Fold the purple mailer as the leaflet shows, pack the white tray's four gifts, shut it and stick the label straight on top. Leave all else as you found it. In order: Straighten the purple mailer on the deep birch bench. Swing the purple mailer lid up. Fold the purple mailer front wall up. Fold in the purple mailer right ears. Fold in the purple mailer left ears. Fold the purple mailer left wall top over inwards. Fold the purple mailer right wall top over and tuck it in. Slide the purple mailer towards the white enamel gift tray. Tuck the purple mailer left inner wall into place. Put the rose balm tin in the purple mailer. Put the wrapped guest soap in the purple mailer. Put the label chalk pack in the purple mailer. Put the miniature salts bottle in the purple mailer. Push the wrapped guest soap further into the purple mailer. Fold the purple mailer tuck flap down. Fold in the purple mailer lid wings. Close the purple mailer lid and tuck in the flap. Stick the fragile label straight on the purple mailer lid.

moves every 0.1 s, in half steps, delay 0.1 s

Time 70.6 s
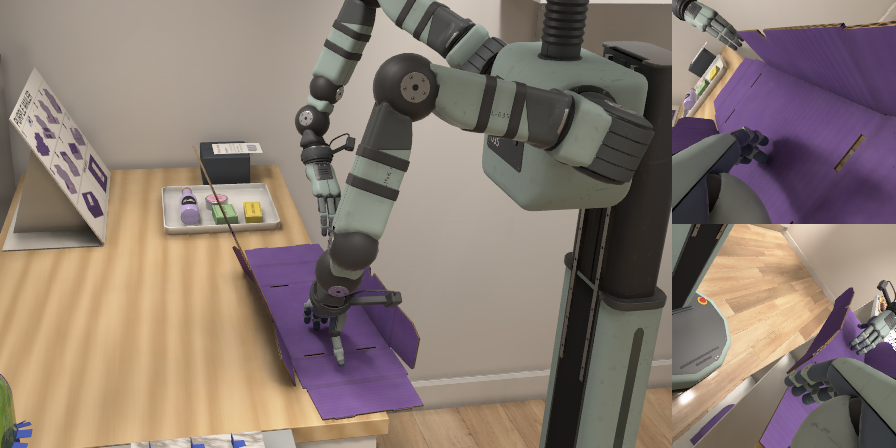C522 R497664655498600506528507404081t513486602i517590604m504590605r490591602e522553682 L507671554501600496523495403080t513531589i518390589m503402598r489389588e532561538

R397506462t500503502 L493490563497494500500m500489494e504486519
R396506463t500511503i500496501m500497500 L489496571500492500500m500488494e503492515
R397506465t500501500i500503499m500501500r500499500 L489498564500492500500m500493496e501496509
R397506465t500501500i500501500m500501500 L494498536e500498500
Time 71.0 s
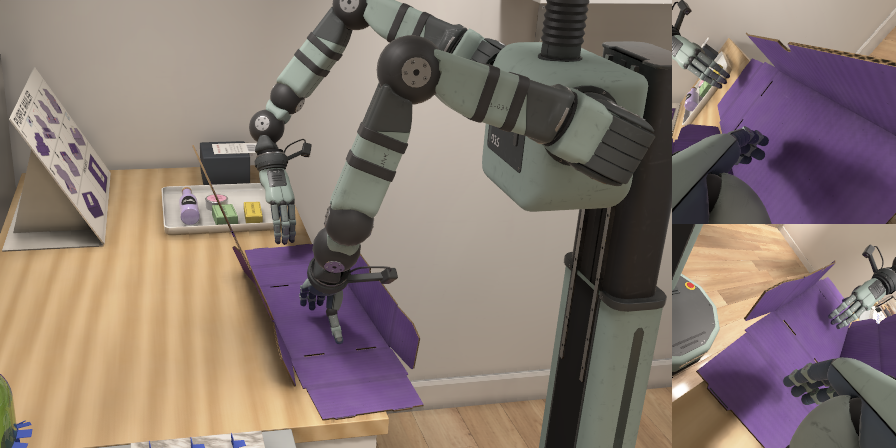C522 R477665649498600506528506404081t513491603i518588604m504589605r490591602e514564675 L505670566502600495527495404080t513531589i518390589m503391592r489389588e533558541

R408510467t500498500 L500498510m500499499
R437520476
R464528487
R485530496
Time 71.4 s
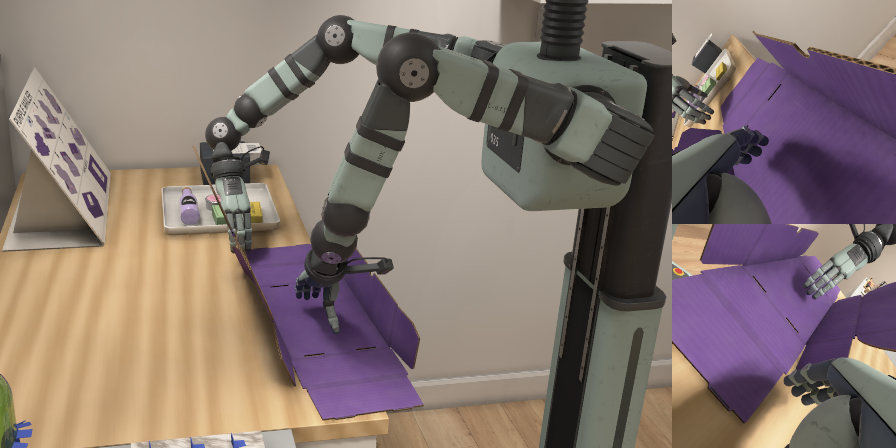C522 R460668643499600506528507404081t513489603i518589604m504590605r490590602e510579668 L504670569502600495529494404080t513531589i518390589m503389591r489389588e533558541

R499526498
R511514502
R520506503
R526506506m500500501
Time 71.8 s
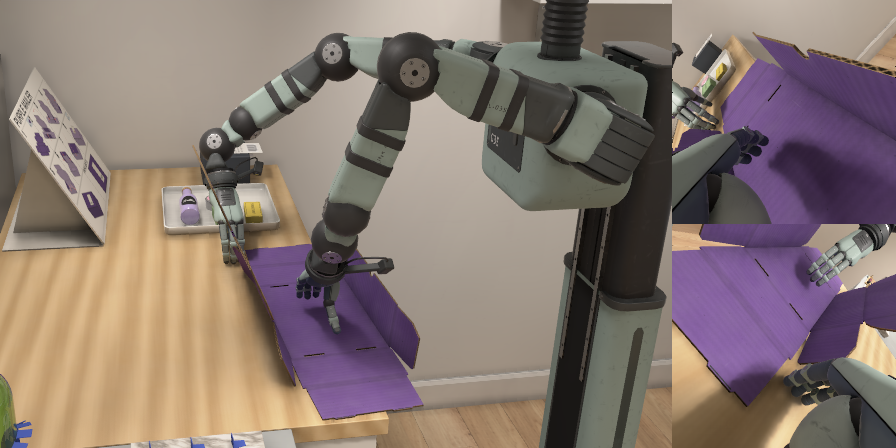C522 R460672643498600505528506404081t513489603i518589604m503590604r490590602e510581668 L505670569501600495529494404080t513531589i518390589m503389591r489389588e533558541

R527504508
R529504509
R526504509m503498501
R526504509m503498502
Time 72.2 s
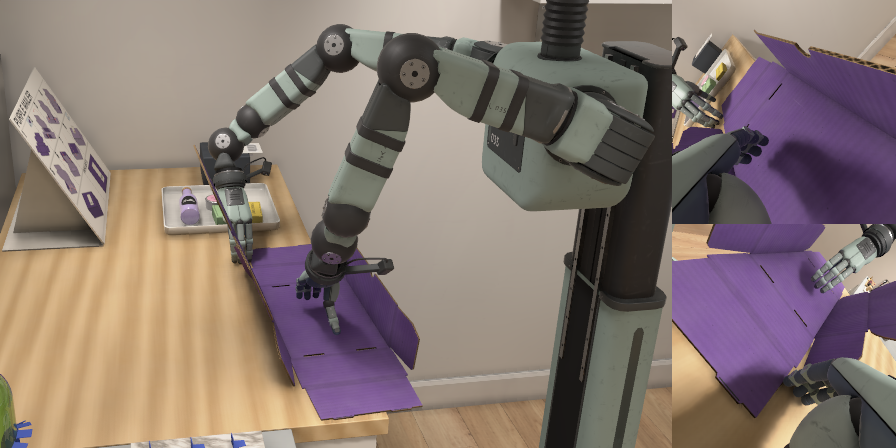C522 R464672644497600505528506404081t513489603i518589604m502592604r490590602e511577670 L504670569502600495529495404080t513531589i518390589m503389591r489389588e533558541

R526504509m503497502
hold
Rm503496501
hold
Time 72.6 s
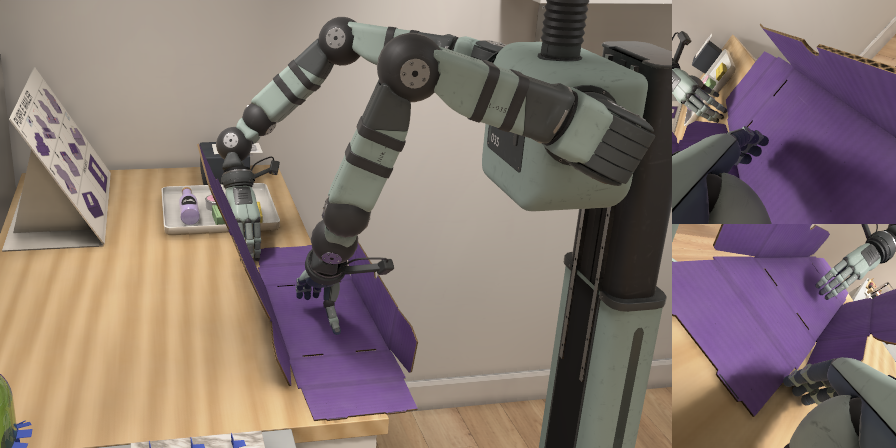C522 R467672645497600505528505404081t513489603i518589604m503592605r490590602e511575671 L504670569502600495529495404080t513531589i518390589m503389591r489389588e533558541

R507506503m502495501
R506504501 L502502499500502500500
R501498502 L503514498500508500500
R494492499 L504524495500512500500
R487484495 L504526492500508500500
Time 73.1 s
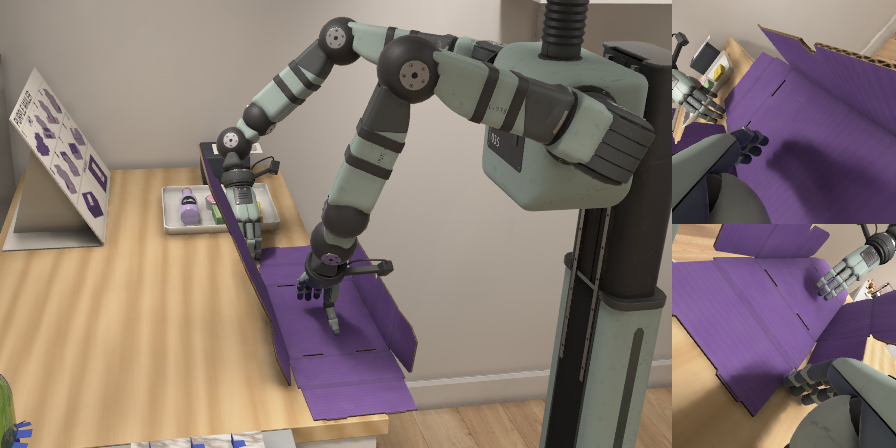C522 R467672645498600505528506404081t513489603i518589604m505589606r490590602e511575671 L505672569501600495525494403080t513531589i518390589m503389591r489389588e532561541

R482478488503502500500m499500500 L504524492
R477474482501504502500m499502499 L504522492
R472472478500506500500 L505524494
R468474476500508500500m499502499
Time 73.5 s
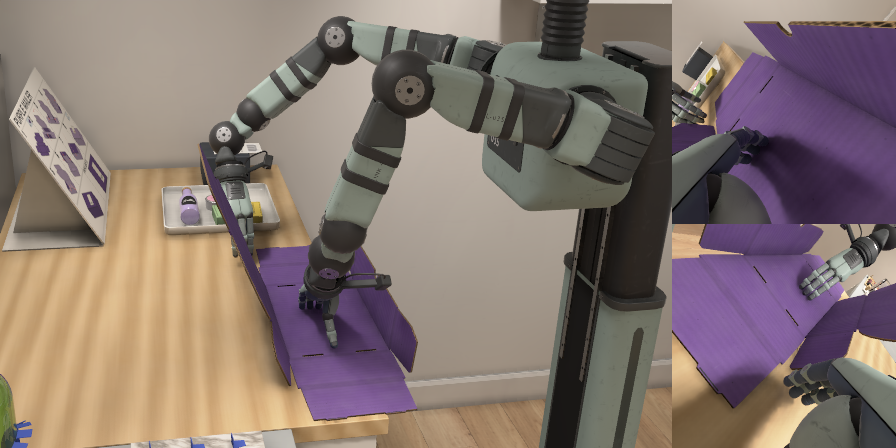C522 R462667642497600506526507404081t513489603i518589604m504588606r490590602e510575668 L505676568500600497523497403080t513531589i518389589m503387588r489389588e531565538

R472478478500506500500 L503518498m500504505
R484486487 Li500502502m500505506
Lm499506506
Lt499500500i499503502m499507506r500501500
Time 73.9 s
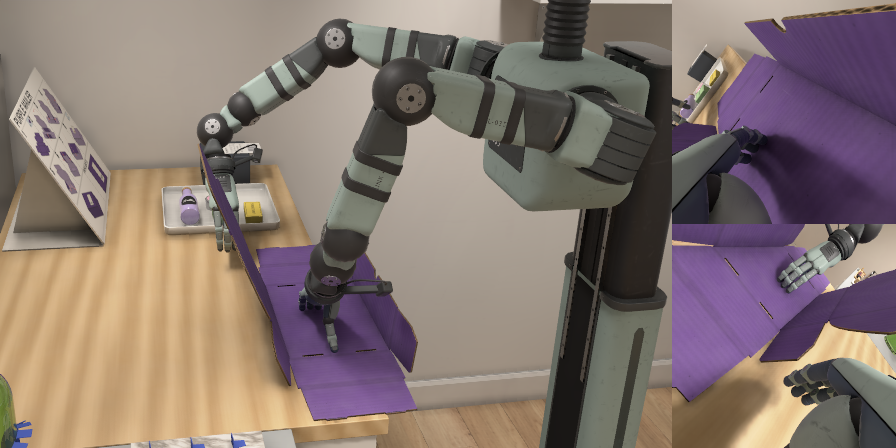C522 R457663639498600506523507403081t513489603i518589604m503590605r490590602e510576667 L505676568499600499523499403080t513531589i518388589m504386588r489388588e531565537

Li499503502m499507507
Li499503502m499508507
Li499503503m499508508
R500500503 Lm499509508
hold
Lm499510508
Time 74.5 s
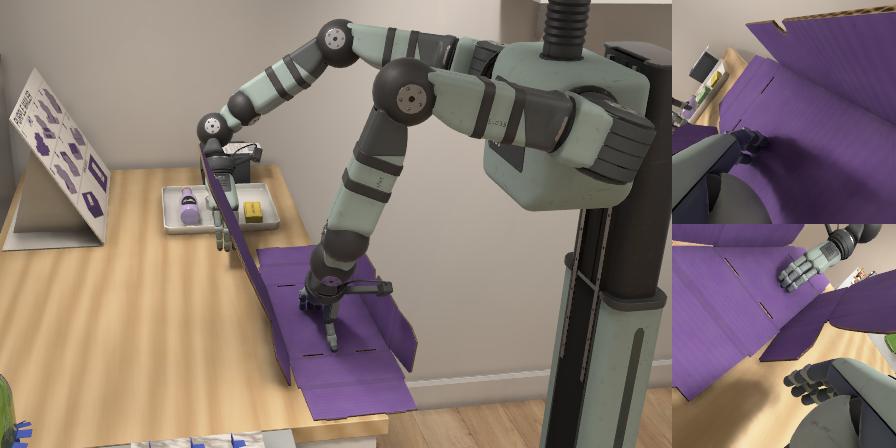C522 R457663639498600506523507403081t513489603i518589604m503590605r490590602e510576667 L505676568499600500523500403080t513531589i518390590m504387589r489389588e531566537

hold
Lm499510507
Lm499511507
R513500481
R534500454 Li499502500
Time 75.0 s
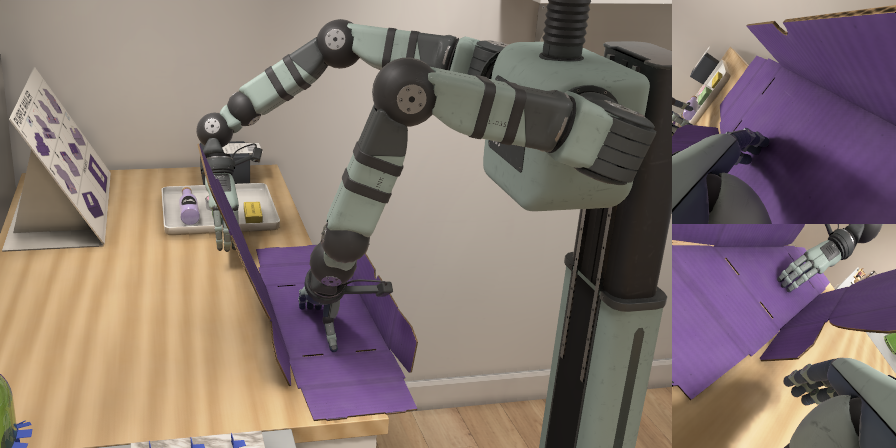C522 R458664638498600506523506403081t513489603i518589604m503590605r490590602e510575666 L505676568499600500522500403080t513531589i518390591m504388590r489389588e531566537

R558500454500502500500 Lm499511507
R578500472e515446514 L505518494m499511508
R594500478500504500500i501511497e519444521 Lm498510508
R595498475500510500500i501515496e521452522 Li500499500
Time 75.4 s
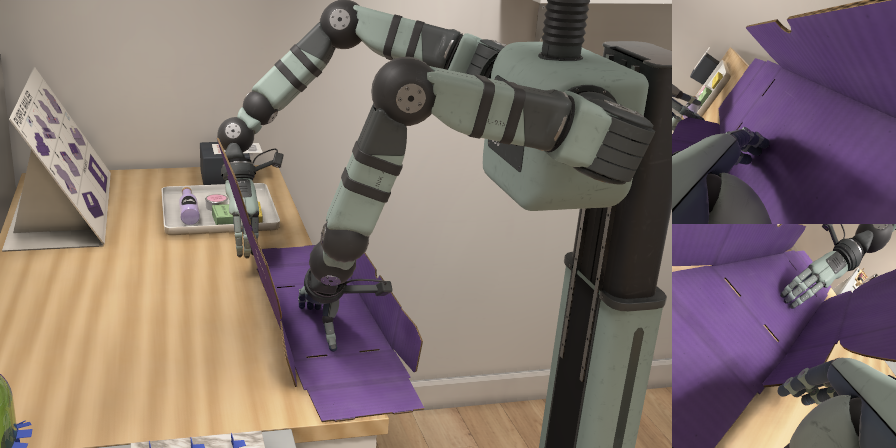C522 R475664632498600506519506402081t513489603i518581606m503590605r490590602e512564669 L505676568499600500522500403080t512531589i517392590m504390591r489389588e531565537

R588504462499516498500i500517495 Li501498499m498509507
R575508454498520497500i500510496 Lm498509507
R563512443494522499500i500502499
R552512434493524500500i501499500 Lm498511507
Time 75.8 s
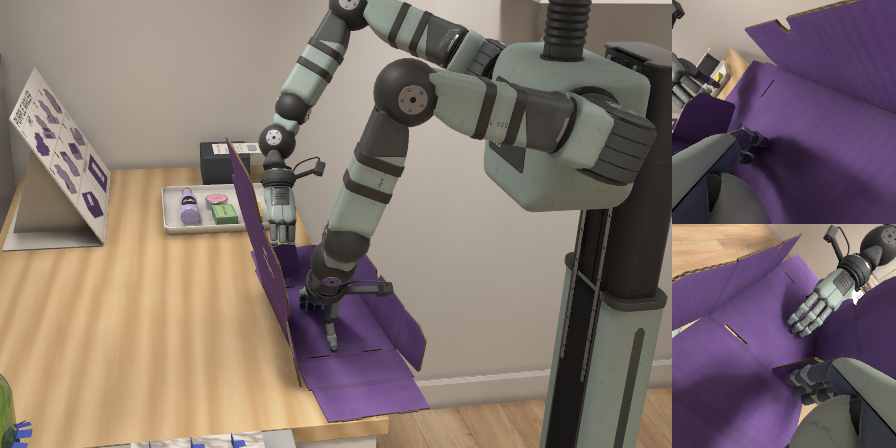C522 R489665622499600504507504400081t513489603i517593603m503589605r490590602e515559671 L505676568499600500522501403080t512531589i518390590m504388591r489389588e531566537

R536516426493524500500i501498501
R518520421494520499500i500499500 Lm498511507
R507516441497512500500
R502506472
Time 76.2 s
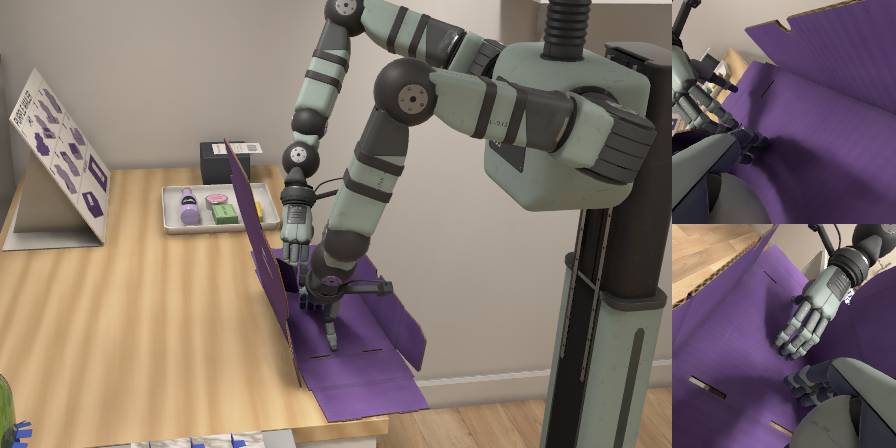C522 R494669608500600500492500400081t513489603i518589604m503589605r490589603e512562666 L505676568499600500522501403080t512531589i518390590m504389591r489389588e531566537

Lm498511507
R500500503r500502499
hold
Lm498511507
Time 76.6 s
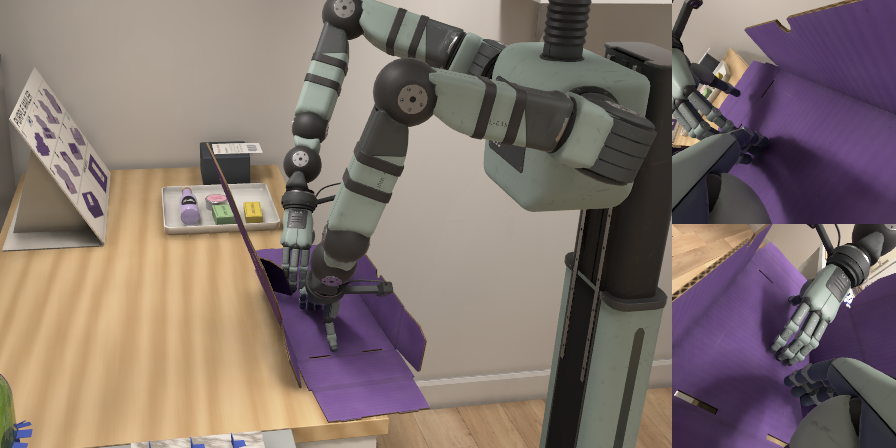C522 R494669607499600500492500400081t513489603i518590604m503589605r490590602e512562666 L505676568499600500522500403080t512531589i518390590m504389591r489389588e531566537

hold
Rr499501500
hold
hold
Rr499501500
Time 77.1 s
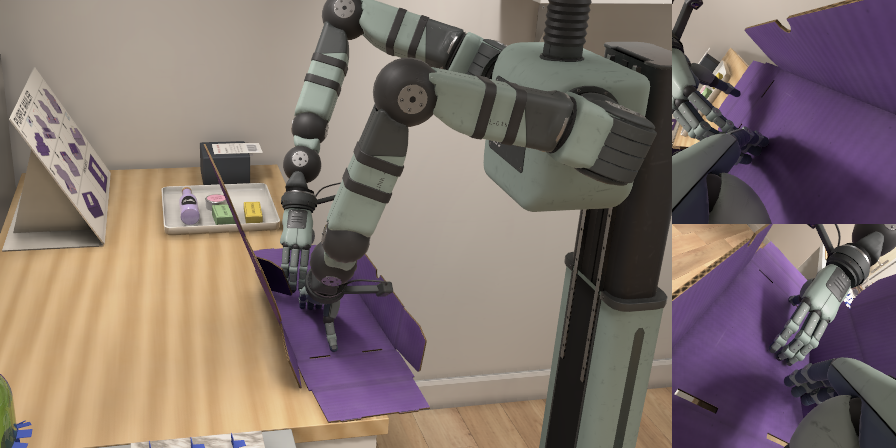C522 R494669607499600500492500400081t513489603i518590604m503589605r489590602e512562666 L505676568499600500522501403080t512531589i518390590m504389591r489389588e531566537

hold
hold
R499498513500498500500r500501500 Lm498512507
R498488553503486500500
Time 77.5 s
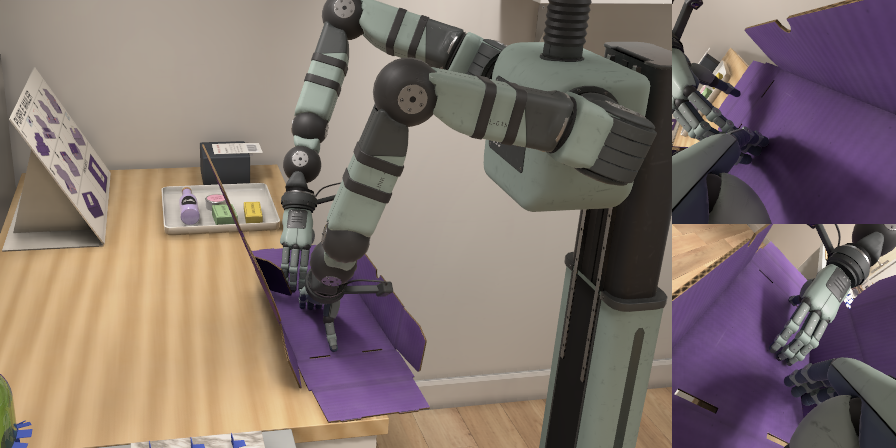C522 R494669607499600500492500400081t513489603i518590604m503589605r489591602e512562666 L505676568499600500522501403080t512531589i518390590m504389591r489389588e531566537

R497480593506472498500
R494478609507464500500 Lm497512507
R497480610508464501500r500499500e523476533
R512484607507474500500
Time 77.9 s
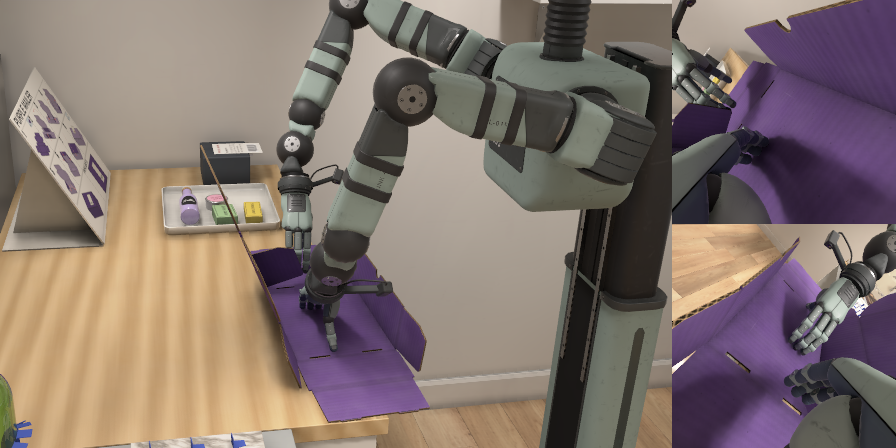C522 R493665626498600504513504401081t513489603i518590604m503589605r489591602e517556674 L505676568499600500522500403080t512531589i518390590m503390590r489389588e531566537

R535488602504484499500
R556494590
R572498574
R582500550 Lm498511507
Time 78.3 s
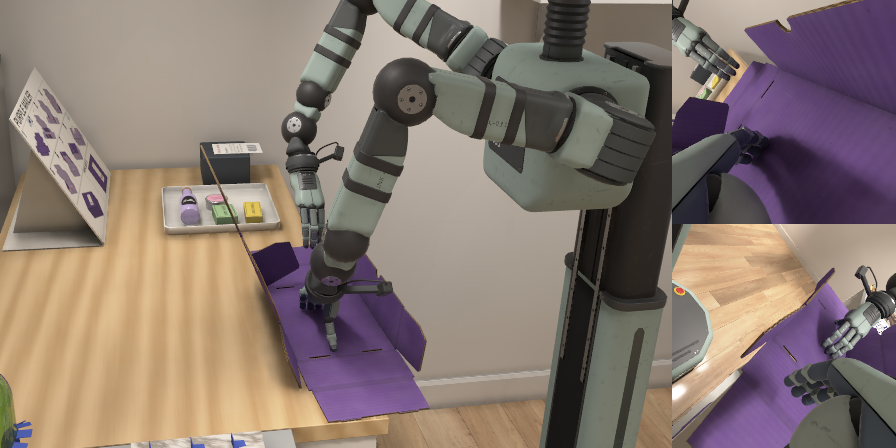C522 R504663649498600506523507403081t513489603i518590604m503589605r489590602e525551683 L505676568499600500522500402080t512531589i518390590m503390590r489389588e531566537

R587502527
R586504508
R570504488
R520502459
